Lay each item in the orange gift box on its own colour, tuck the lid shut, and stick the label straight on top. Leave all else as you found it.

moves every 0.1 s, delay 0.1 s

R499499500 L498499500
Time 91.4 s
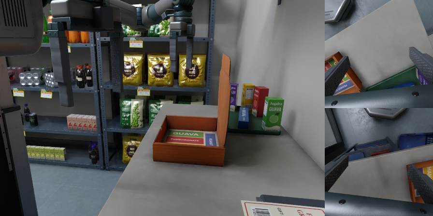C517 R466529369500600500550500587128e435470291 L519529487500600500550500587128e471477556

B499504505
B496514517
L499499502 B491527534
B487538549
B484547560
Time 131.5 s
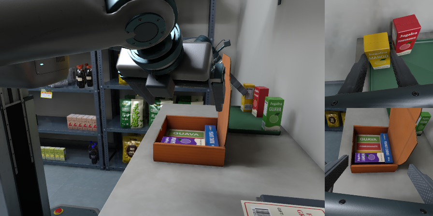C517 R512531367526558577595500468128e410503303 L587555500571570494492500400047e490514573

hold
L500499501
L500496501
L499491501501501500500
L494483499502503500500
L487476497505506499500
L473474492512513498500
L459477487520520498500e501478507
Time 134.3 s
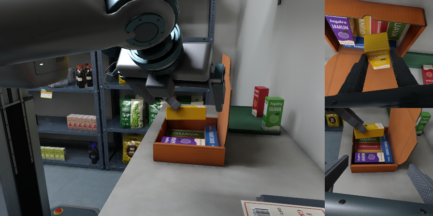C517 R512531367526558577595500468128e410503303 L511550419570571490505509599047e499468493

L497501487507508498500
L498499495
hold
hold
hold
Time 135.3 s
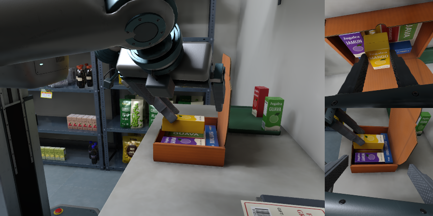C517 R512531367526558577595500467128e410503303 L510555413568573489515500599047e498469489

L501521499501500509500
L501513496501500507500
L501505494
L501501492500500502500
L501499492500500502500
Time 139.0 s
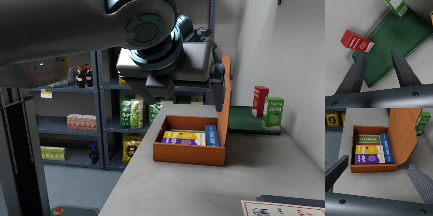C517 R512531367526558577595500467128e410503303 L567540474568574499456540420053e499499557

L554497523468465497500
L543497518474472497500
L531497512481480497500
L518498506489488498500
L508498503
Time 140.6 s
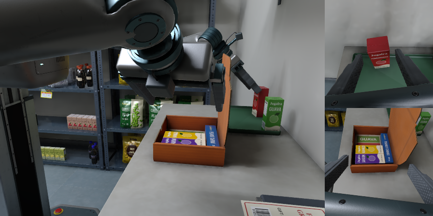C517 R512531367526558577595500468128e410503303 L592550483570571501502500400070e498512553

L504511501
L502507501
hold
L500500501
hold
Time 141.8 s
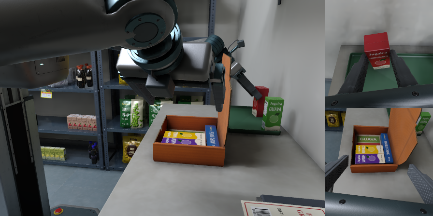C517 R512531367526558577595500468128e410503303 L594555483571571501502500400047e498514552

L497487502501501500500
L492479500503504499500
L481476499509509499500e501483509
L467476498516517499500
L452479497523525500500
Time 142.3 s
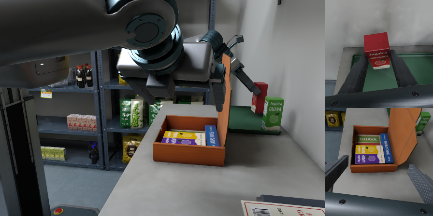C517 R512531367526558577595500468128e410503303 L591548483571570501495507400047e498508555

L438485496530532500500
L430489496534536500500
L427492495536539500500
L426493495537539500500e498471513
L426493495537539499500e499469509
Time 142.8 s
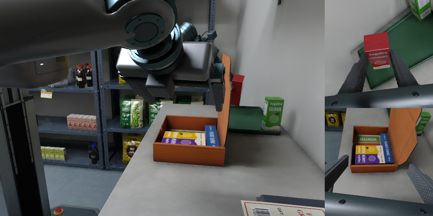C517 R512531367526558577595500468128e410503303 L563542480571570498450549429047e497498565

Re503501501 L425493495537539499500e500467502
Re503502501 L426492495537539499500e503467496
L430494490537539499500e506467484
L437496483537539498500
L448502471537539498500
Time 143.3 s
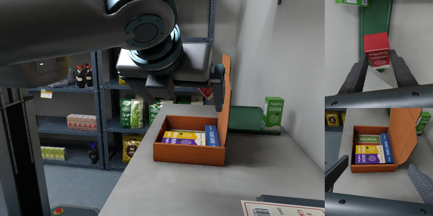C517 R511531368526558577595500468128e410504303 L531540476571570495430571504047e498483561

L461506457537539497500
L472511444537539497500
L480513435537539496500e512475417
L484514431536539496500e505475413
L485515430536539495500
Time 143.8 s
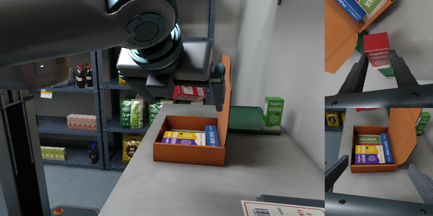C517 R512531367526558577595500468128e410504303 L518543457570571493453553571047e503474537

L486515434534538495500
L488513440531535496500
L490509452525528497500
L492506466517520497500
L495503481510512498500
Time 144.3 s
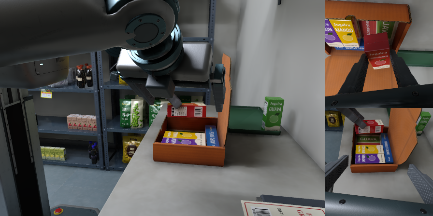C517 R512531367526558577595500468128e410503303 L512550427570571490508506600047e500465500

L497500492
hold
hold
hold
L498503502500500500500
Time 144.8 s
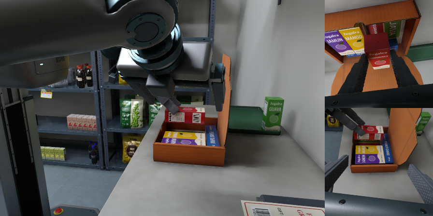C517 R512531368526558577595500468128e410503303 L512551423570571490515500599047e499464497

L497509502500500502500
L497519503500500505500
L498526503501500508500
L500526501501500509500
L501520497501500508500
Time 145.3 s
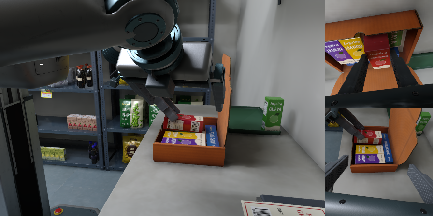C517 R512531367526558577595500467128e410503303 L511560424563577490515500599047e501470499

L503510494501500506500
L503504493
L502501495500500502500
L501500497
hold
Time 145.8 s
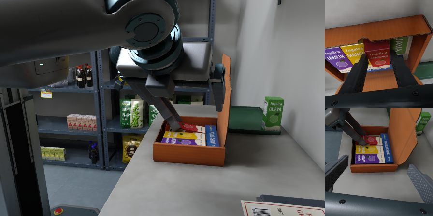C517 R512531367526558577595500468128e410503303 L513563421558581492515500599047e501472498

hold
hold
L500499500500500500506
hold
hold
hold
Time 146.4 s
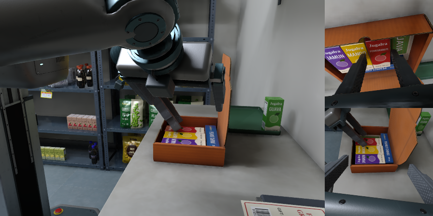C517 R512531367526558577595500468128e410503303 L513563421558581492515500599053e501472498

L499499502
L499495502
L499490501
L499479501498498500500
L498468501496494501500
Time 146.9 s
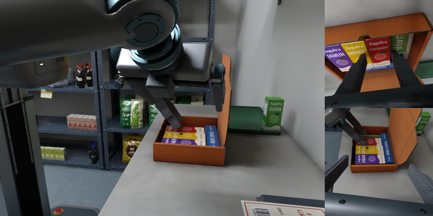C517 R512531367526558577595500468128e410503303 L513560421558581491514500599053e501470499

L498454502490486503500
L498444502485477504500
L499437504478468506500
L499435507474460507500e498478519
L501442518471456508500
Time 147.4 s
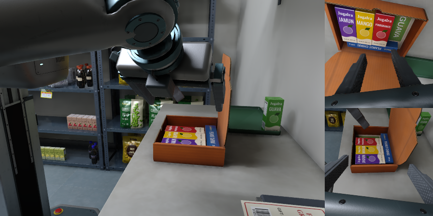C517 R512531367526558577595500468128e410503303 L512537422556583492476525594053e500460506

L502452531471454508500
L504466548471453508500
L506477561471452507500
L508484570472452507500
L508487573473452507500
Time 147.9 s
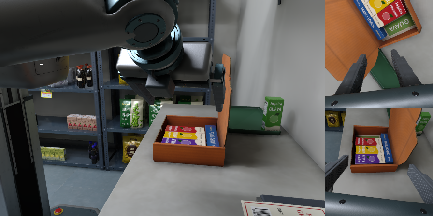C517 R512531368526558577595500468128e410503303 L515521442551586493421550536053e501459529

L508487572473451507500e492509572
L509488569474451508500
L515491557474451508500
L523495541475451507500
L536500516476450507500
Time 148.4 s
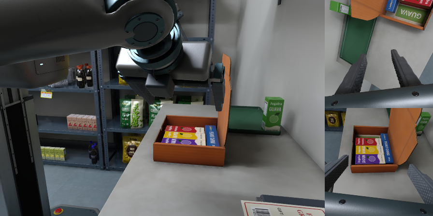C517 R511530368526558577595500467128e410503303 L521517470546588493420538453053e497465558

L547504494477450507500
L556507477478451506500
L560509468479454505500e514515461
L562510465483462504500
L564510464487472502500
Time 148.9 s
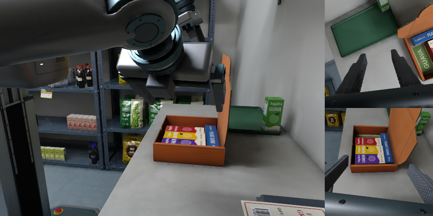C517 R512531367526558577595500467128e410503303 L545520461540591495472507404053e501472547

L565510463492483501500
L566510462
L563514463498497499500
L557519467
L544526474
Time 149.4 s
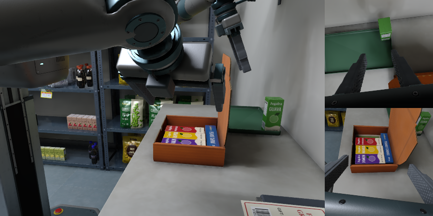C517 R512531367526558577595500467128e410503303 L573527445538592495489500401053e505477522

L530531483500501497500
L516529491
L506523496
L501513499
hold
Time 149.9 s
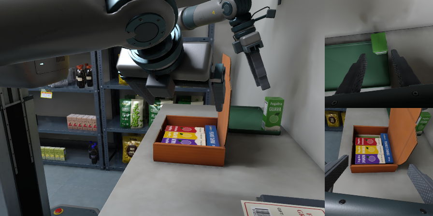C517 R512531368526558577595500468128e410503303 L582538440540591495488500401053e505483513

hold
hold
hold
L500503501500500500507
L502508500
L504517499500499500500
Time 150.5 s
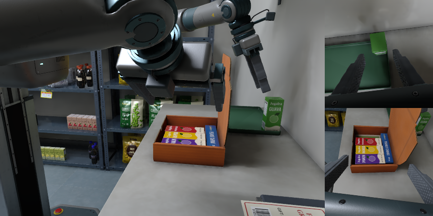C517 R512531367526558577595500468128e410503303 L582540440541591495488500401060e505484513

L505524499
L505527500500499500500
L505527501
L504523501
L503519501
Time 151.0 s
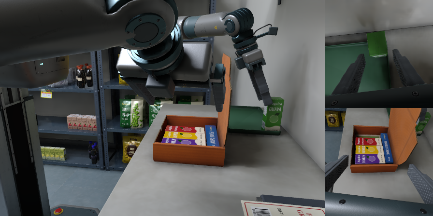C517 R512531367526558577595500468128e410503303 L585551440540591496489500401060e505490510

L501513501
L501508500
L500503501
hold
hold
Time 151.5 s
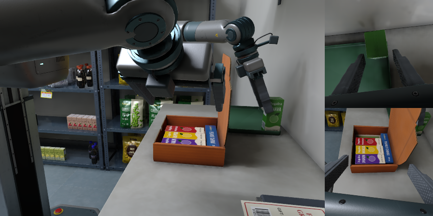C517 R512531367526558577595500468128e410503303 L586556439540591496489500401060e504493509

hold
L499499501500500500475
hold
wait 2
L499497502
L499493502500500500497
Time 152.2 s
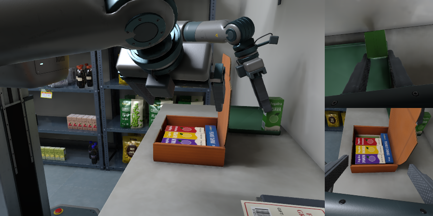C517 R512531367526558577595500468128e410503303 L586556439540591496489500401037e504493509

L497486505
L494479510500499499500
L489478523
L482481538499498500500
L477489552499498500500
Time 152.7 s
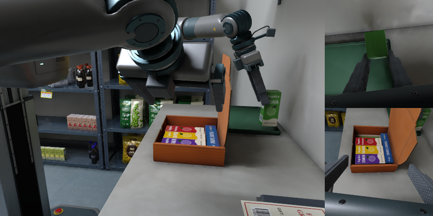C517 R512531367526558577595500468128e410503303 L583549446541591496490500400037e505489518

L474497560499497500500
L475506556
L479513545500498501500
L485516528
L492516515
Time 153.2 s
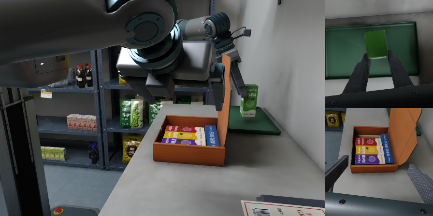C517 R512530368526558577595500468128e410503303 L573552467541591497493499400037e503491543

L497512506
L499507502
L499503502
hold
hold
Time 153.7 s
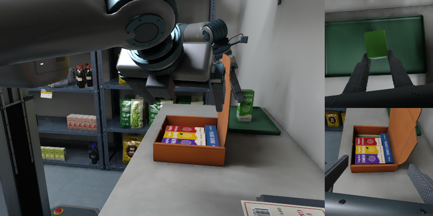C517 R512531367526558577595500468128e410503303 L573555468540591497494500400037e503493545

L499499501
hold
hold
L499499501500500499519
hold
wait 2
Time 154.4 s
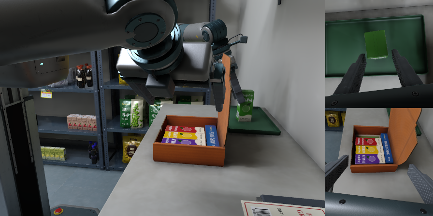C517 R512531367526558577595500468128e410503303 L573555468541591497494500400056e503493545

L498498501
L498494501
L497487501
L495479501
L495474502499503501500
L495471503498508501500
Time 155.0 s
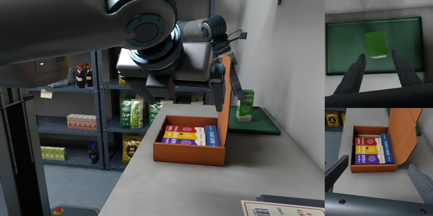C517 R512531367526558577595500468128e410503303 L572550468541591497493500400056e503490545

L499475505496518502500
L502482506494529502500
L505489508491537501500
L507495509489541499500
L507497509488542497500
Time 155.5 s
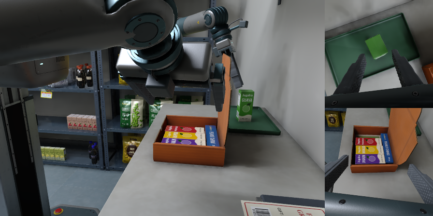C517 R512531368526558577595500468128e410503303 L573542471532590472452490413056e500491557

L508497508487541495500
L507497508486540493500
L506497508485539490500
L507496509483538488500e498530495
L506495509482537486500e500535484
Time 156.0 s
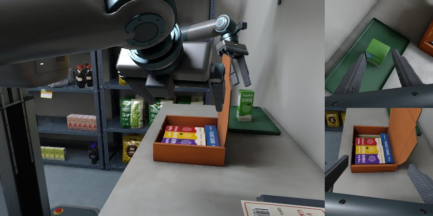C517 R512531367526558577595500467128e410503303 L576541474513578439410484460056e497501562

L506496510481535485500
L504497509482531485500
L503497507486523488500
L501497504490515491500
hold
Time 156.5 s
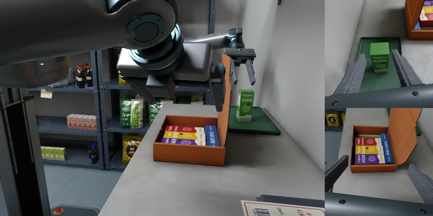C517 R512531368526558577595500468128e410503303 L579540477496560420400498504056e499509553

hold
hold
hold
R499499501 L498504499500500500514
L497510497
L497520494
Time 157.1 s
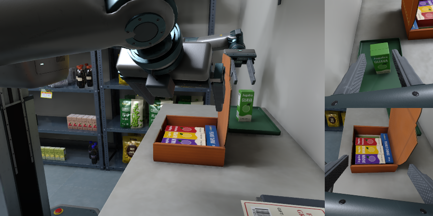C517 R512531367526558577595500468128e410503303 L579541477495558419400500506070e499510552

L497527491
L497529489
L497526489
L497518493
L498511496
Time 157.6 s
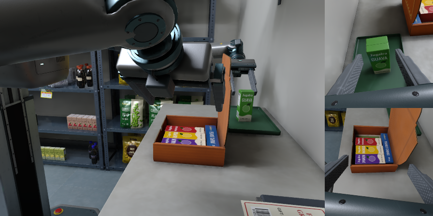C517 R512531367526558577595500468128e410503303 L578552473495558419400500506070e499516549

L499504498
L499501499501500500500
hold
hold
hold
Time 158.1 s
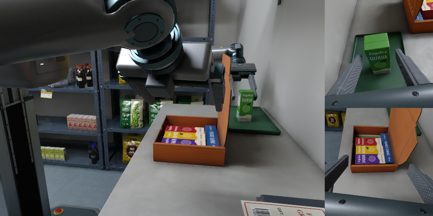C517 R512531367526558577595500468128e410503303 L578554471495559419400500506070e499516548

L498499502500500500474
hold
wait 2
L498498501
L498495501
L498490501
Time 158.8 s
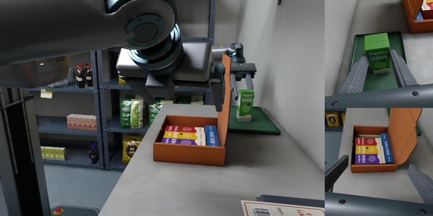C517 R512531367526558577595500468128e410503303 L578554472495559420400500506047e499516548

L494482501500501497500
L488476501501502494500
L478475502503503489500
L469477502505505485500
L460480502507507482500
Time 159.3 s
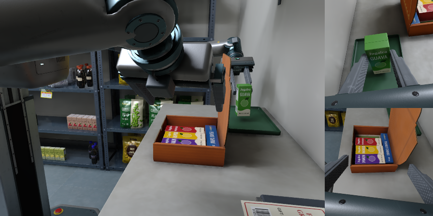C517 R512531367526558577595500468128e410503303 L574547472499562422401508508047e495515560

L453484502508509478500
L447486502510511476500
L440486502512513473500
L434485501515515471500
L430485502517517469500
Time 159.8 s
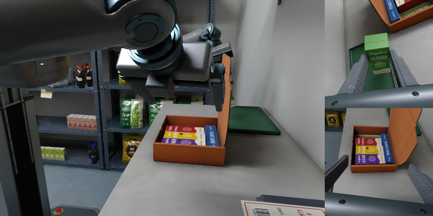C517 R512531368526558577595500468128e410503303 L552541472513572432412540527047e486513580

L429484501519518470500
L432485497521519471500
L439488490522520473500
L451493476524520474500
L464499461525520476500
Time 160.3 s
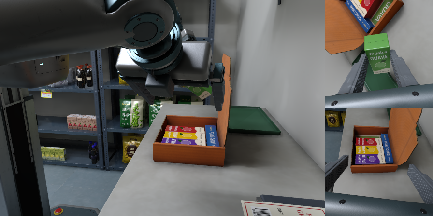C517 R511531368526558577595500468128e410503303 L523535470532581451449559563047e487504581

L476504446527520477500
L484507437528521479500
L488511436529521480500
L490516442529520482500
L492523456528519484500
